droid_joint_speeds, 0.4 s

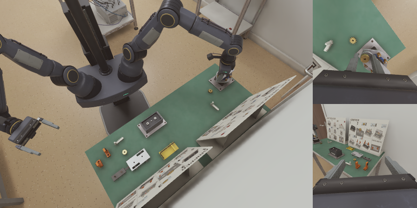R joints 36 4 -13 116 68 79 40, 406 -313 213, 68 71 -20, 73 -67 11, 110. L joints 20 25 -34 74 1 69 4, 385 576 101, 0 0 -100, -80 60 0, 35. Torso joints 473. Base. Camera 777 53 890, -43 15 -89, 41 91 -4

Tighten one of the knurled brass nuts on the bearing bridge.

[0.00, 0.00, 0.00, 0.00, 0.00, 0.00, 0.00, 0.00, -0.27, 0.09, -0.46, 0.01, 0.28, -0.01, 1.84, 0.68, 0.000, 0.000, 0.000, 0.000]
